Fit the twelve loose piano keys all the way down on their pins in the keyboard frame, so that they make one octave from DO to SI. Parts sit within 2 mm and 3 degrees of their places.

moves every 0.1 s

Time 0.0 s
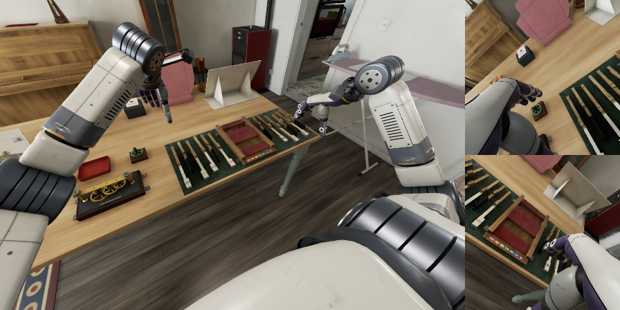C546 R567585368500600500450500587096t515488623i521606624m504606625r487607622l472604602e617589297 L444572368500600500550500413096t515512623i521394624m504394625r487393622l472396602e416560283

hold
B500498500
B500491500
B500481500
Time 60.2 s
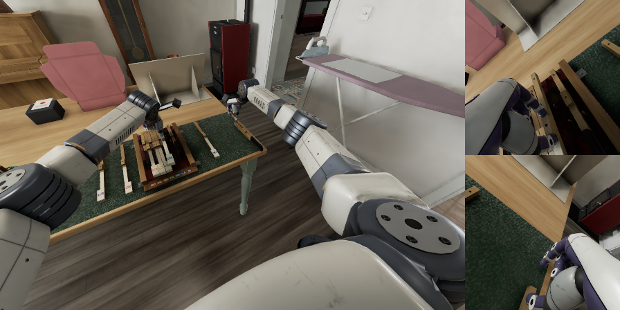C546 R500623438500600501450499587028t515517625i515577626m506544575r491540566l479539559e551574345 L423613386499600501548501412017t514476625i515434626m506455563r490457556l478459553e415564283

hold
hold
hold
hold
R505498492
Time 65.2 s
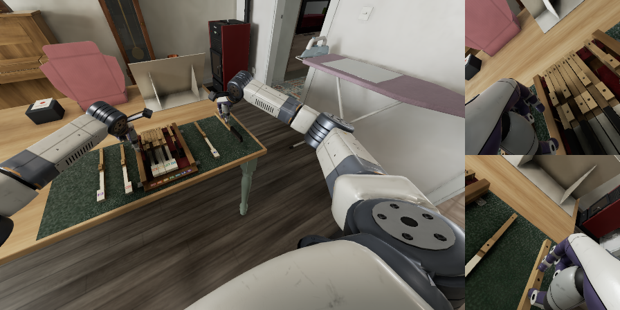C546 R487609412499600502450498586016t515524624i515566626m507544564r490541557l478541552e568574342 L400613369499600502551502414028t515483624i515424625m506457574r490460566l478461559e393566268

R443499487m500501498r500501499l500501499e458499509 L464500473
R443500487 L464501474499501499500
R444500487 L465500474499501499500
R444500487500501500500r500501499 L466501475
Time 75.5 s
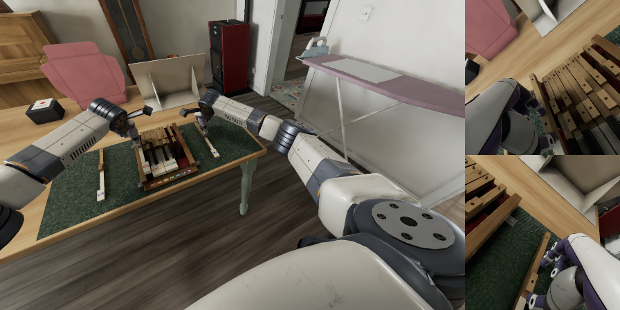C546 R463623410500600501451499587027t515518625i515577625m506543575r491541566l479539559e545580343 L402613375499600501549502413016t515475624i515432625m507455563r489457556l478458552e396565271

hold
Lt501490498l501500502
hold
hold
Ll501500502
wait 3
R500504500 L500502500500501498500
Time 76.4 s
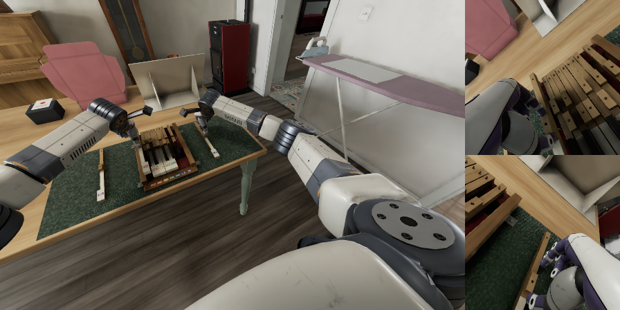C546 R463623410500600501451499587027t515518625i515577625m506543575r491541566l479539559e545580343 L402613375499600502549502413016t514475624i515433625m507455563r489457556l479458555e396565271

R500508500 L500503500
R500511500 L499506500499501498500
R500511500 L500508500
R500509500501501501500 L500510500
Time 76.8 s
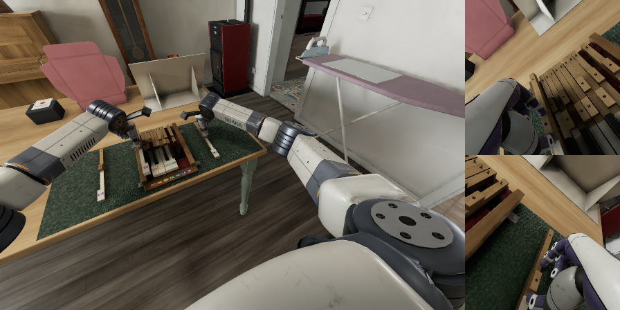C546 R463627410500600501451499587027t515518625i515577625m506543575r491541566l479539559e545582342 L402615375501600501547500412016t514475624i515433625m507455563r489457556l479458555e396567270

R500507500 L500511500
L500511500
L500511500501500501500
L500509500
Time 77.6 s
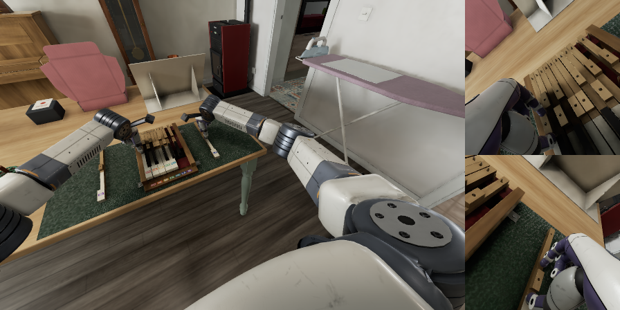C546 R463628410499600502452498588027t515518624i515576625m506543575r491541566l479539559e545583342 L402621375500600502548501412016t514475624i515433625m507455563r489457556l479458555e397570270

Rt500513500i500488500 Lt500497500i500503500l500500501
Ri500488500 Lt500501500i500499500l500499500
Rt500504499i500497499 Lt500504500i500497500l500499500
Rt501507498i501494498m500500498r499500498l500500498 Lt500505500i500495500
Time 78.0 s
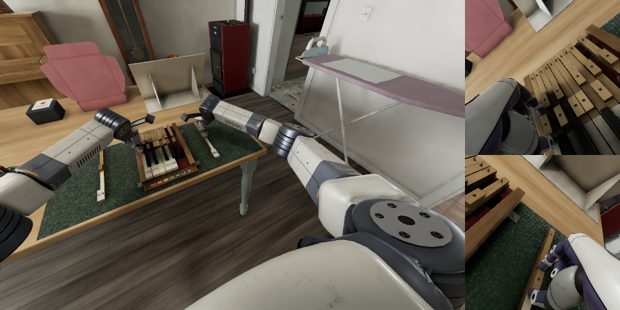C546 R463628410499600502452498588017t515524625i515569625m506543574r491541566l479539559e545583342 L402620375500600502547501412019t514477625i515430626m507455563r489457556l478458555e397570270

Rt501511497i501491497m500500497r499500497 Lt500508500i500492500m500501505r500502504l500501501
Ri501492498m500500497l501500497 Lt501509500i501494500m500500506r500501504
Rm500500497r500500497 Lm500500506r501502507l501502503
Rm500500497r500500497l501501497 Lt501505499m499500506
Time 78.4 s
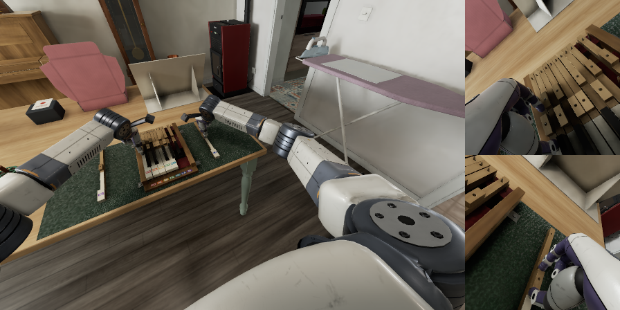C546 R463628410499600502452498588015t515525624i515568625m506543570r490540562l479539556e545583342 L402621375500600501548501412030t515485624i515423626m507456569r490459561l478460557e397570270

Ri501492498m500500497 Lm499501505r500500504l501501503
R500500500m500500497r500500497l500500498 L500499500t500501500r500500502
R500492500m500500497l500500498 L499491500t500497500i500501499m500500502r500500502
R500480500m500500497r500501497l500500498 L495482498r500500502l501501500
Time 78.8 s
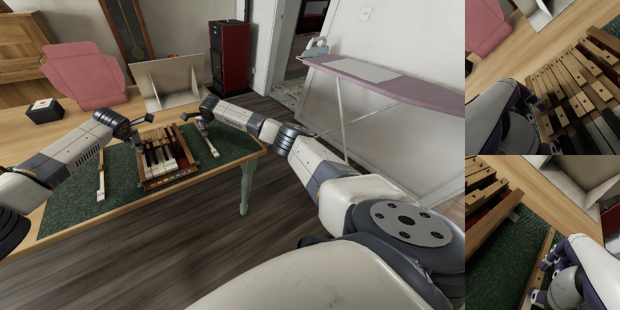C546 R463627410499600502452498588015t515526624i515568625m506543567r490540559l479540553e546582342 L402618374500600502547501412030t515485624i516424625m506457574r490460565l478460559e397569270

R498465499 L483480492t500497500
R493457496m500500497r500501498l500501498e498480506 L469485484r500500501e479491483
R481460490 L458492480500499500500e476494479
R469472482 L455497478e476497476
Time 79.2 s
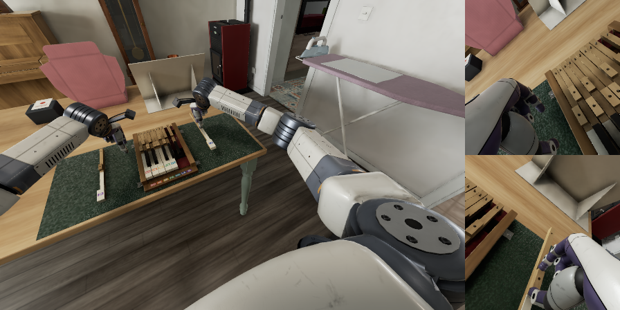C546 R458611407498600502452497588015t515526624i515568625m506543563r490541557l478541551e544575344 L389613368500600502548501412028t515483624i515424625m506456574r490460566l479461559e389566264

R459486477t501509498m500502499r500501499l500501499 L455501478500499500500
R456494476 L455501478500498500500
R455499475499499499500 L457504479
R457501475 L460508480500498501500
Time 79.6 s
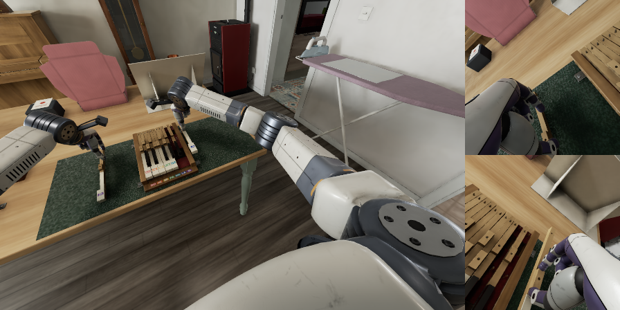C546 R441609397499600501451499587016t515526624i515568625m506545563r490542556l478542551e531574343 L371614359500600502550501413028t515483624i515424625m506456574r490460566l479461559e381566255

R462502478 L470517485
R469504482 L480523491
R479507488 L491522496
R489510494e492501497 L497517499e501504500
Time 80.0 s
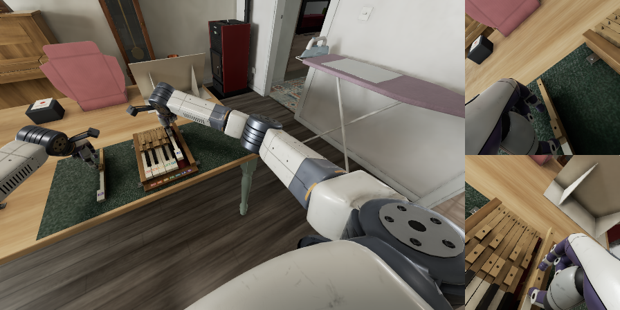C546 R430611390500600501451499587016t515526624i515568625m506545563r490542556l478542551e520574340 L364622355499600502551502414028t515483624i515424625m506456574r490460566l479461559e380570250

R496507497 L501509500
hold
hold
hold
hold
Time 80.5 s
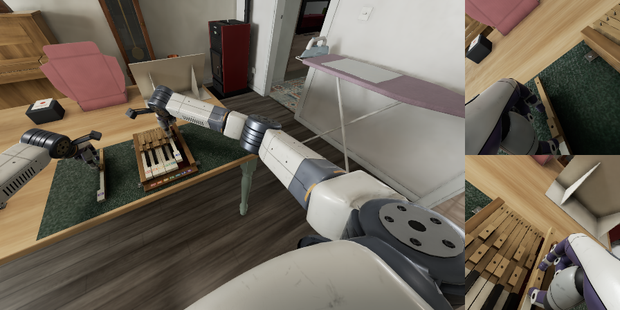C546 R429612390499600501451499587016t515526624i515568625m506545563r490542556l478542551e520574340 L364624355499600502551502414028t515483624i515424625m506456574r490460566l479461559e379571250

Rr499501500l501500502
L500500500
hold
Rl501500502
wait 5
R500502500500501500500 L500504500
R500504500499501500500 L500508500499500500500
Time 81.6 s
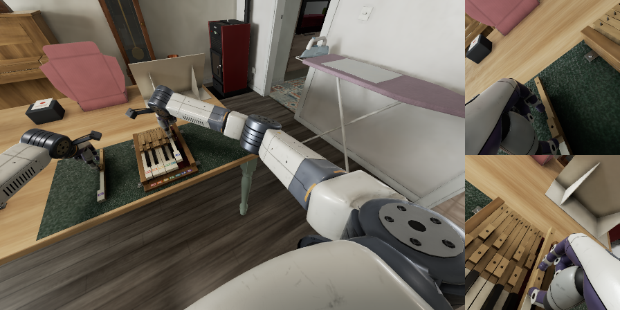C546 R429612390499600501452499588016t515526624i515568625m506545563r489543557l479542553e520574340 L364624355499600502551502414028t515483624i515424625m506456574r490460566l479461559e379571250

R500507500 L500511500
R500508500 L500510500
R500510500 L500509500501500500500
R500511500 L500507500
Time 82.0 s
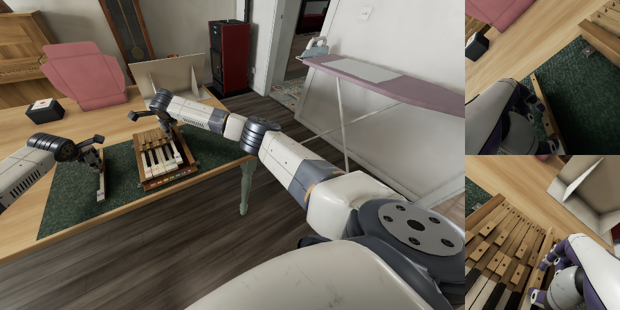C546 R429615390499600500452500588016t515526624i515568625m506545563r489543557l479542553e519576339 L364628355499600501551501414028t515483624i515424625m506456574r490460566l479461559e380573251

R500512500
R499511500
R499509500 Li500500501
R500506500 Lt500499501
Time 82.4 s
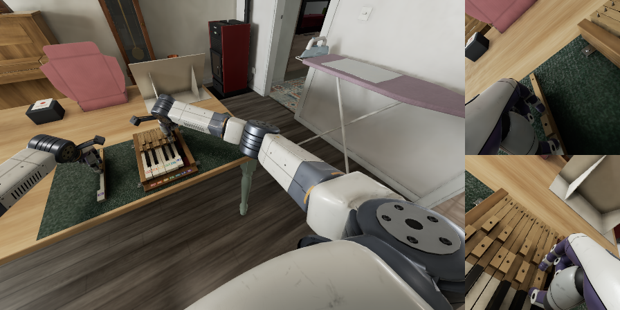C546 R429620390499600500452499588016t515526624i515568625m506545563r489543557l479542553e519578339 L364629356499600502551502414028t515483624i515424625m506456574r490460566l479461559e380573251

R500503500
hold
hold
Lt499499500
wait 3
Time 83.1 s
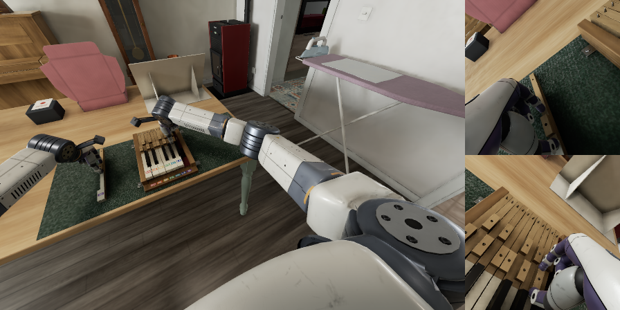C546 R429620390499600500452499588016t515526624i515568625m506545563r489543557l479542553e519578339 L364628356499600502551502414028t515483625i515424626m506456574r490460566l479461559e380573251

R499501501
Lt500499499
hold
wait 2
R500501500t501507499i501494499l500500501 Lt500494500i500507500
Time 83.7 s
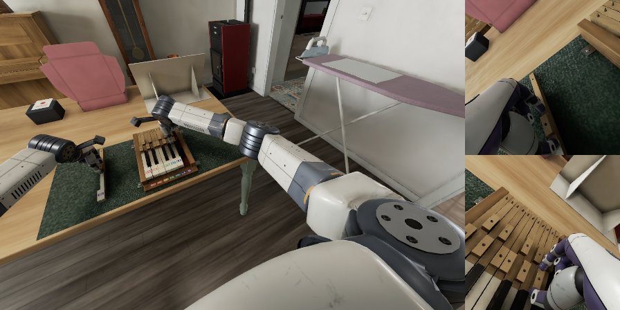C546 R429620390499600500452499588016t515525624i515568625m506545563r489543557l479542553e519578339 L364629356499600502551502414028t515483624i515424626m506456574r490460566l479461559e380573251

Rt500502500i500498500 Lt500488501i500513500
Rt500499500i500501500l501500500
Rt500497500i500503500l501500500 Lt500490500
Rt500495500i500505500 Lt500499499i500505498
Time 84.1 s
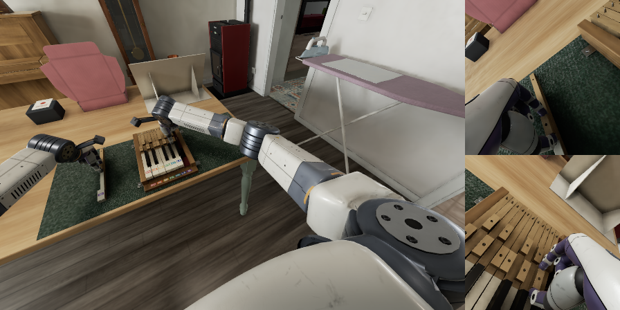C546 R429620390499600500452499588019t515524624i515570625m506545563r489543557l478542554e519578339 L364628356499600502551502414017t515476625i515432627m506456574r490460566l479461559e380573251

Rt500492500i500507500m500499505r500498504l500498502 Lt501495498i501509497m500500497r500500498l500499498
Rt500491500i500504500m500498507r500499504l501498503 Lt501492497i501511496r500500497l500500497
Rt500492500i500502500m500498507l500500503 Lm500500497
R500499500t500494500m500500506r501498504l500500502 L500501499t501490498i502511498m500500497r500500497l501500497
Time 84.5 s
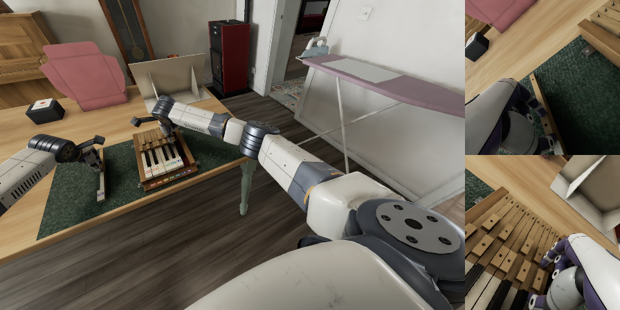C546 R429620390499600500452500588028t515516624i515576625m506543569r490542560l478540556e519578339 L364628356499600502551502414016t515476624i515434625m506456571r490460563l479461557e380573251

R500491500m500500505r501498504l500500502 L500491499m500500497r500500497
R500480500t500501500 L500477500i501511498m500500497l501499498
R501467501t500503500r500500502 L504461503t501489498m500500497r500500497l500500498
R505459502r500501502l501499501 L510454505
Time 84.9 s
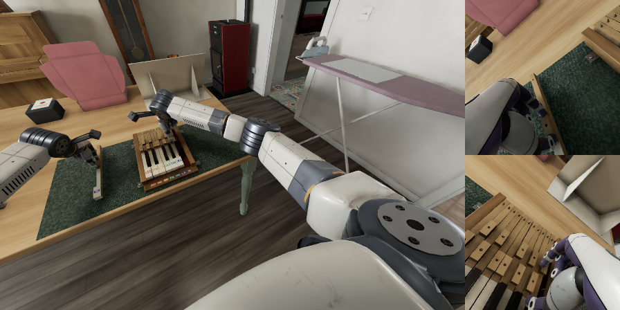C546 R429613390499600500452500588030t515515624i515576625m506543574r491540564l478540558e519575339 L364621356499600502551502414017t515477624i515435626m506456568r490460560l479460554e379570250

R517461507501500500500t500502500e515482509 L525461512m500500497r500499497l500500498e505481512
R529469512e526486511 L538474520e512485520
R540483516t500501500e534494510 L548490525t501490498m500500497l500499499e518492526
R544492518e537500508 L550496527m500499498r499499498l500499499
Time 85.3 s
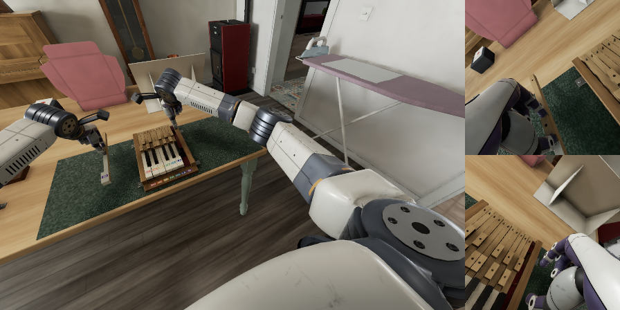C546 R439600394499600501452498588028t515517624i515576625m506543574r491541566l479539559e528570343 L378609363499600502551502414016t515477624i515434626m506456565r491459557l479460552e383564258

R546499519e539502506 L550500526500501500500
R546500518 L549500525
R547500518 L551500526500501500500t500489498r500498499l500499499
R546501518 L550500526
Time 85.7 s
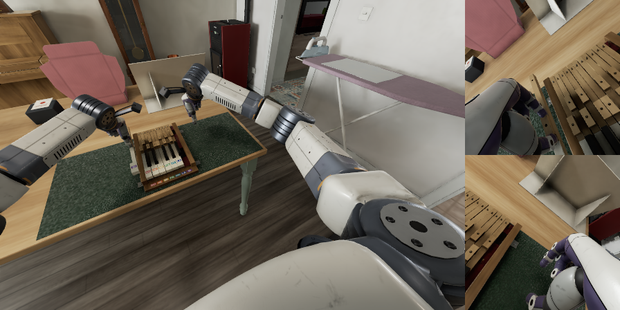C546 R458600402499600501452499588028t515517624i515576625m506543574r491541566l479539559e544571345 L398609374499600502550502413017t515477624i515434626m506455563r490458556l478459551e394563269

R546501519 L550500526499501500500
R546500519 L550501526
R546499518 L550500526500501500500e545494526
R544500517 L549500525e548493523
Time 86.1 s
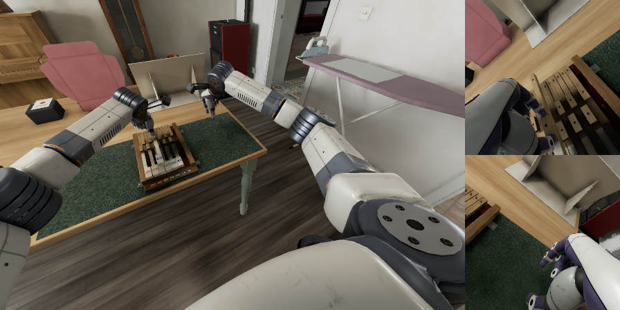C546 R474600408499600501452499588028t515517624i515576625m506543574r491541566l479539559e558572344 L416609383499600500549501413017t515477624i515434626m506455563r490457556l478458551e411563281

R539500515 L544501522
R532500513 L537503519
R523501509 L524508513
R516500506 L514510507
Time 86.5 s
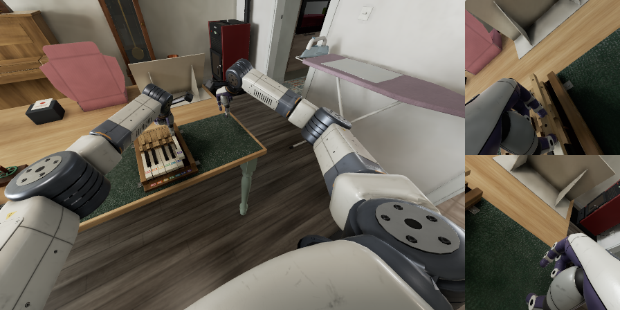C546 R489600414499600501452499588028t515517624i515576625m506543574r491541566l479539559e566571343 L432610392500600501548501413017t515477624i515434626m506455563r490457556l478458551e430561288

R508500503 L505508503
R502499501
hold
hold
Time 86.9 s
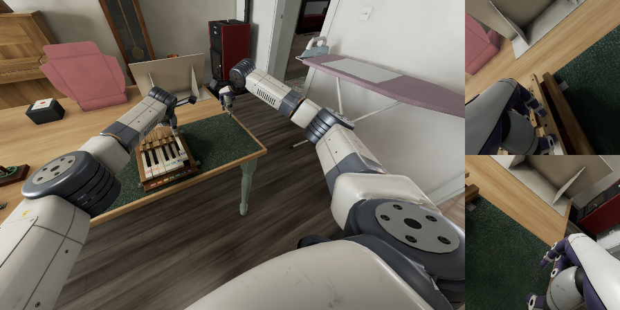C546 R493600415499600501452499588028t515517624i515576625m506543574r491541566l479539559e567571343 L435612393499600501549501413017t515477624i515434626m506455563r490457556l478458551e433562289

hold
Li502511497m500500499l501500502
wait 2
Ll501500502
hold
Li501510497
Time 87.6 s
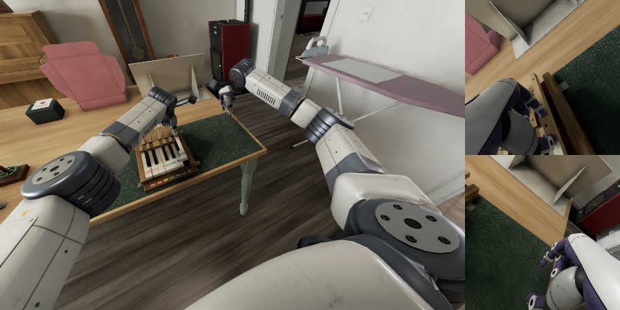C546 R493600415499600501452499588028t515517624i515576625m506543574r491541566l479539559e567571343 L435612393499600501549501413017t514477624i515435626m506455562r490456556l479459553e433562289

Ll501500502
hold
hold
L500502500
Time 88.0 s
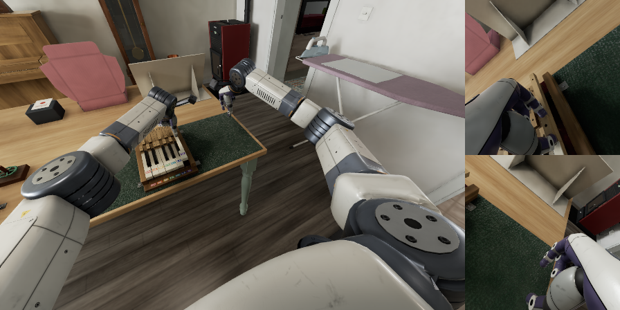C546 R492600415499600501452499588028t515517624i515576625m506543574r491541566l479539559e567571343 L435613393499600501549501413017t514477624i515435625m506455562r490456556l479459555e433562289

L501503501499499499500
L501506501
L501507501
L500510500
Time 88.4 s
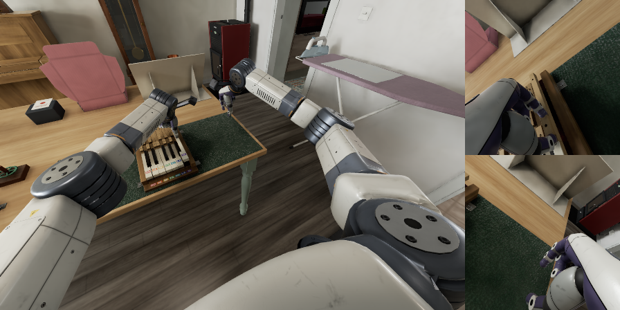C546 R492600415499600501452499588028t515517624i515576625m506543574r491541566l479539559e567571343 L435615393500600500549500413017t514477624i515435625m506455562r490456556l479459555e435563289

L500511500
L499512499
L500510500
L500508500
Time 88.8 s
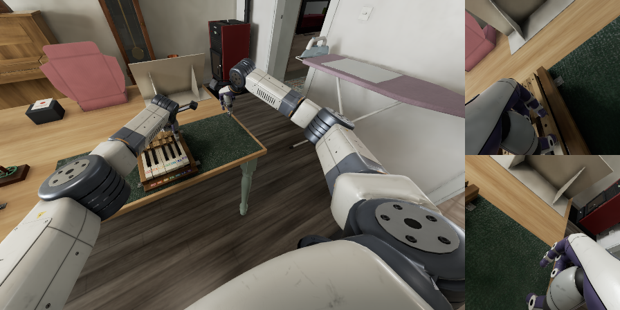C546 R493600415499600501452499588028t515517624i515576625m506543574r491541566l479539559e567571343 L435619393500600500549500413017t514477624i515435625m506455562r490456556l479459555e436565289

L501506500
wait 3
Lt501494499i501505499l500500501
Lt500501500i500501500l500500501
Lt500502500i500498500l501500500
Lt500504500i500496500l500500499
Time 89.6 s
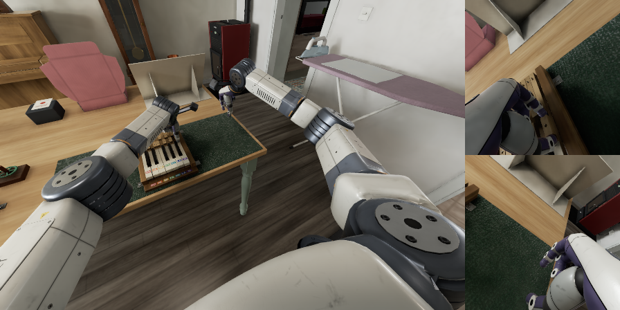C546 R492600415499600501452499588028t515517624i515576625m506543574r491541566l479539559e567571343 L435620393500600500549500413019t514478624i515433626m506455562r490456556l479459555e437565289

Lt500508500i500490500m500501503r500501502l500501501
Lt500506500i500489500m500501507r500502506l500502503
Lt500502500i500489500m500501509r500502504
Lt501499500r500502506l501501503
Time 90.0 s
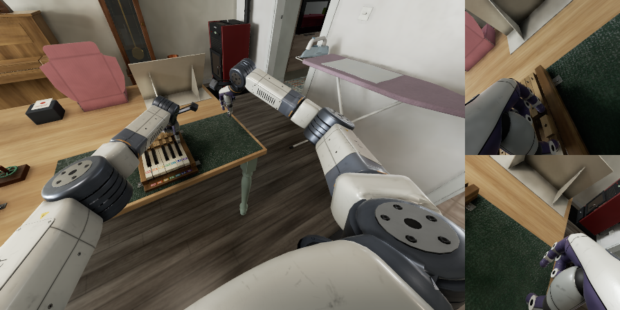C546 R492600415499600501452499588028t515517624i515576625m506543574r491541566l479539559e567571343 L435620393500600500549500413030t514484624i515422625m506457569r490458560l479460557e437566289

L500494500m500500505r500501505l500500502
L500482500r500501505
L499466500t500496500i500503500
L499453500t501492499i501508499m500500499r500500499l501500498
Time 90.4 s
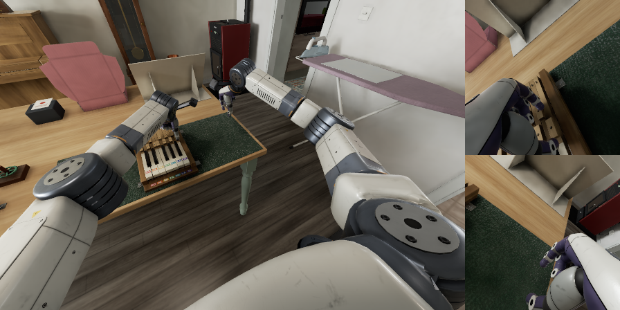C546 R493600415499600501452499588028t515517624i515576625m506543574r491541566l479539559e567571343 L435614393500600500549500413029t515482624i515420625m506457573r490460565l478461559e435563289

L497446496t500499500i500502500m500500501r500500501l501500500
Re500501500 L493446490t500503500i500501500r500500501e471471494
Re502497500 L481456480e452473487
L470474468500500500500e437484477
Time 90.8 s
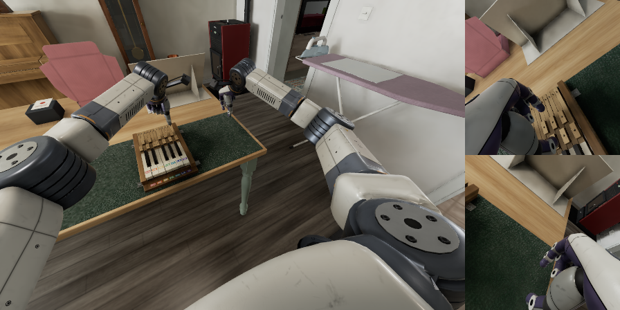C546 R492600415499600501452499588028t515517624i515576625m506543574r491541566l479539559e567571343 L432593389500600501549501413027t515482624i515423625m506457574r490460566l479461559e424552286

L463488459500501500500e431497470
L462497456e437501466
L461501455e443507463
L462501456e451510462
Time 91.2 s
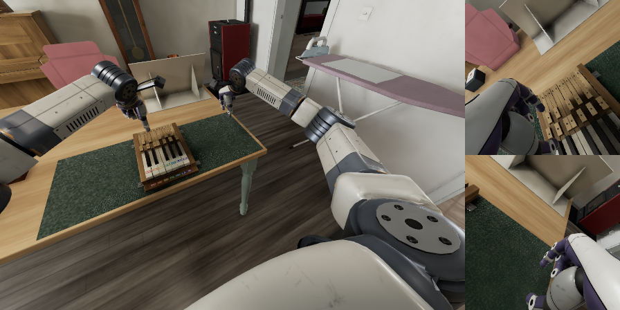C546 R493600415499600501452499588028t515517624i515576625m506543574r491541566l479539559e568571343 L417590372499600502549502413028t515483624i515424625m506457574r490460566l479461559e398552273

L463501458e457509461
L467502463e465506465
L473501470e474502471
L480501477e482501477
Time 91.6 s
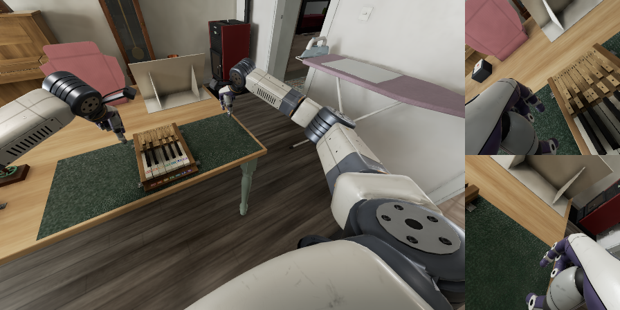C546 R493600415499600501452499588028t515517624i515576625m506543574r491541566l479539559e568571343 L404590357500600501549501413028t515483624i515424625m506457574r490460566l479461559e383554259

L488500487
L495500495
hold
hold
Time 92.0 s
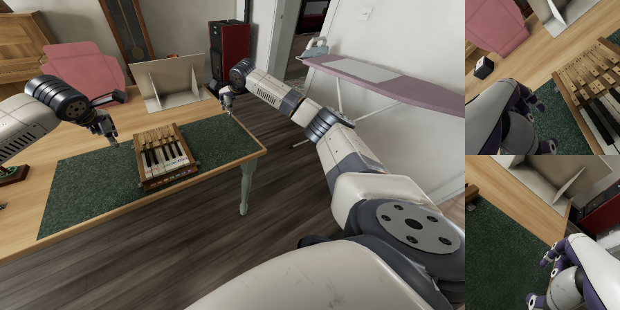C546 R493600415499600501452499588028t515517624i515576625m506543574r491541566l479539559e568571343 L401590353500600501548501413028t515483624i515424625m506457574r490460566l479461559e381554255

L500500500
hold
hold
hold
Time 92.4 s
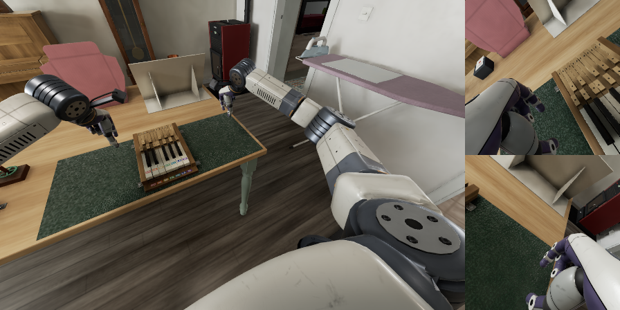C546 R493600415499600501452499588028t515517624i515576625m506543574r491541566l479539559e568571343 L401590353500600501548501413028t515483624i515424625m506457574r490460566l479461559e381554255

hold
hold
hold
hold
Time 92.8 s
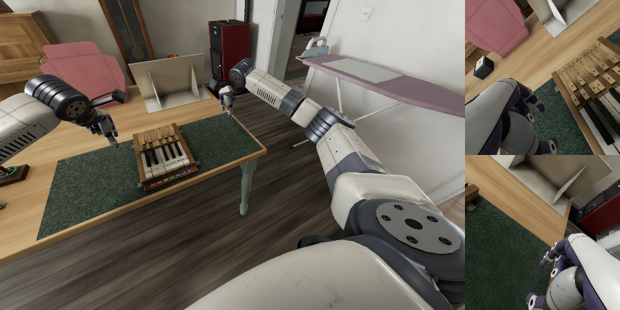C546 R493600415499600501452499588028t515517624i515576625m506543574r491541566l479539559e568571343 L401590353500600501548501413028t515483624i515424625m506457574r490460566l479461559e381554255

done
